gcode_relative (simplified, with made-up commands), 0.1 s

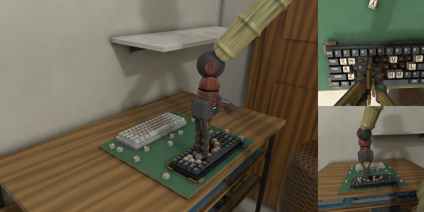R 349 321 57, 0 1 -100, 19 -98 -1, 0. Camera -173 912 512, 73 -57 -37, -61 -79 2

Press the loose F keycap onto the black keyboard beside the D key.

G91 G1 X0.4 Y0.4 Z-0.3 A0.0 B0.0 C0.0 S0.1
